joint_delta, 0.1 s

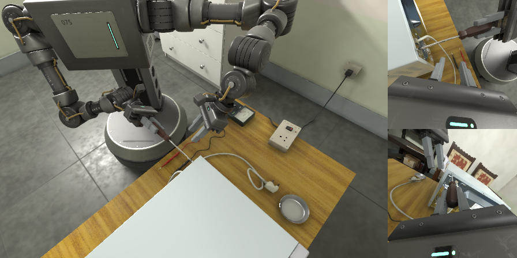R joints 30 -9 -85 106 46 -40 138, 427 243 254, 71 70 -1, 51 -50 70, 22. L joints 111 79 -108 116 -56 25 -122, 454 367 267, 21 -60 -77, -97 -24 -8, 35. Torso joints 432. Camera 821 407 801, -58 -6 -81, -3 100 -6

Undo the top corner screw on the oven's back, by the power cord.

R548503450487544492302491 L499500500499501500499500
